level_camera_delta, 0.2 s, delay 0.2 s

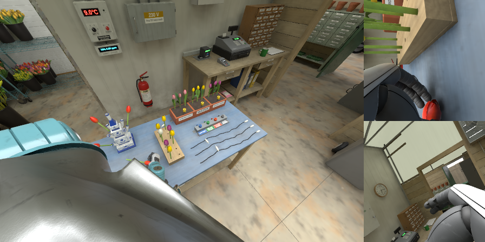R 361 -78 179, -33 22 92, 88 -27 38, 96, tips 15 -12 123, 21 106 124, 4 106 125. L -208 755 312, -65 75 13, -19 0 -98, 31, tips 15 -24 125, 21 -70 125, 4 -70 125. Base. Head 34 49. Camera 777, 0 75 66, 100 0 0

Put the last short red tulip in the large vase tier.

R500500500 L498502500500500500497t500497500i500502500m500503500 B500500500
